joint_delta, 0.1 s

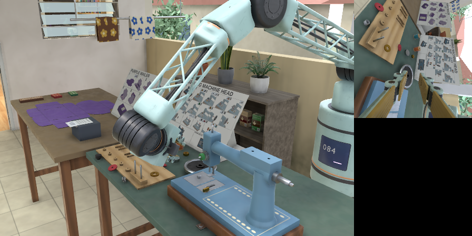R joints 0 66 66 -33 100 -99, 785 -186 163, -69 -53 -49, -56 -3 83, 35. Torso joints 164. Base. Camera 1348 634 610, -54 -78 -32, -82 57 -1

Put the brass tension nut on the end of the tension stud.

R531479569491450651500 B500500500
